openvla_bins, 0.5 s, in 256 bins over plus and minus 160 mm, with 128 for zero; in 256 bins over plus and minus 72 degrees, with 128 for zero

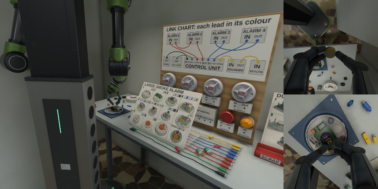R -209 68 1210, 5 94 34, 96 -14 24, 14, tips 0 -17 145, 12 15 147, -12 14 146. L -470 -67 1140, 1 97 25, -60 -19 78, 23, tips 0 20 145, 12 -20 146, -12 -20 147. Base. Camera 474, 1 -96 -27

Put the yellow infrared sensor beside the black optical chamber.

126 118 128 128 122 126 61 128 120 128 128 136 128 128 137 128 128 128 128 128 128 128 16 128 128 128 128 128 128 128 128 128 128 128 128
